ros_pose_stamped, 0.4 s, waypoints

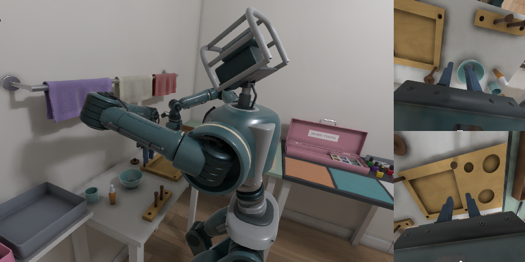R 417 -275 122, 0 0 -100, 1 -100 0, 30. L 401 -16 137, 1 -2 -100, -1 100 -2, 30. Base. Camera -52 633 586, 32 -88 -36, -92 -38 10
right_pose: {position: {x: 0.4175, y: -0.2754, z: 0.1218}, orientation: {x: 1.000, y: 0.004, z: -0.001, w: 0.000}}
right_gripper: {position: 0.0298}
left_pose: {position: {x: 0.4012, y: -0.0157, z: 0.1369}, orientation: {x: -0.005, y: 1.000, z: -0.009, w: 0.003}}
left_gripper: {position: 0.0298}
base: {forward: 0.0000, left: 0.0000, turn_left: 0.000}

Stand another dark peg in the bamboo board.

right_pose: {position: {x: 0.3419, y: -0.2718, z: 0.1235}, orientation: {x: 1.000, y: 0.004, z: -0.003, w: 0.000}}
left_pose: {position: {x: 0.2837, y: 0.1013, z: 0.1258}, orientation: {x: -0.005, y: 1.000, z: -0.005, w: 0.003}}
base: {forward: -0.0001, left: 0.0000, turn_left: 0.000}
